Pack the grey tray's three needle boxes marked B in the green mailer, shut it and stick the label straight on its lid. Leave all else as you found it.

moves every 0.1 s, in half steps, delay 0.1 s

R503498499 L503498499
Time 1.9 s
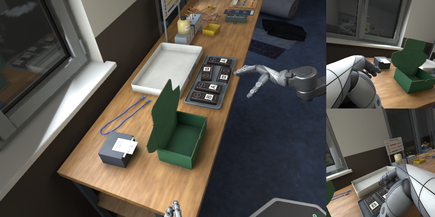C545 R571672451416554494477474594104t509490633i525612635m507613635r489613631e704642435 L505672314519565574589520459104t509510633i525388635m507387635r489387631e560629192

B499495497
B498483490
B496468481
R506504510 B494454473
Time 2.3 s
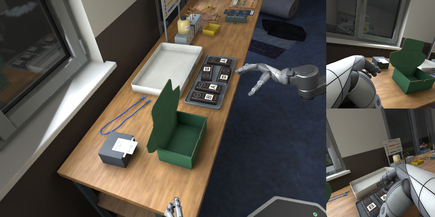C545 R574671454416555496479474594104t509490633i525612635m507613635r489613631e706642437 L506672318521564574588520457104t509510633i525388635m507387635r489387631e560629195

B492446468
B491443466
B492448469
L500500493 B494458475
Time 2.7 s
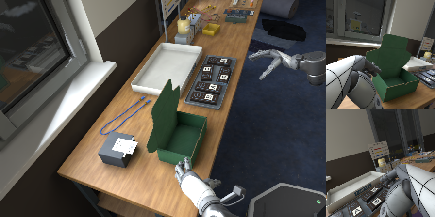C545 R595672481416554503487475596104t509490633i525612635m507613635r489613631e724642449 L516672352527565571584520449104t509510633i525388635m507387635r489387631e557629221

B496472483
hold
hold
hold
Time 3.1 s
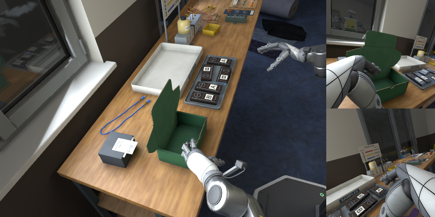C545 R606672492416554506491475596104t509490633i525612635m507613635r489613631e735642456 L521672366530565570582520446104t509510633i525388635m507387635r489387631e557629237

hold
hold
hold
hold
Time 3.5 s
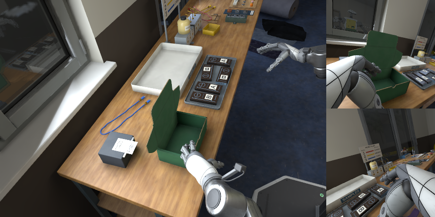C545 R605672491416554507491475596104t509490633i525612635m507613635r489613631e735642456 L520672365530565570582520446104t509510633i525388635m507387635r489387631e557629236

R501498498
hold
hold
hold
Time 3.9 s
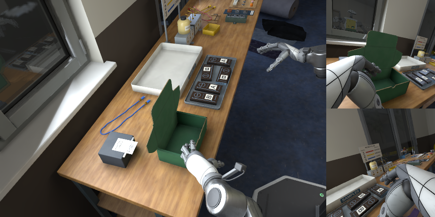C545 R605672491416554507491475596104t509490633i525612635m507613635r489613631e735642456 L520672365530565570582520446104t509510633i525388635m507387635r489387631e557629236

Ri499500500m500498500
Ri497500500m499479498r499489501
Ri494500500m498453484r499455493
Ri493500500m500442458r500437468
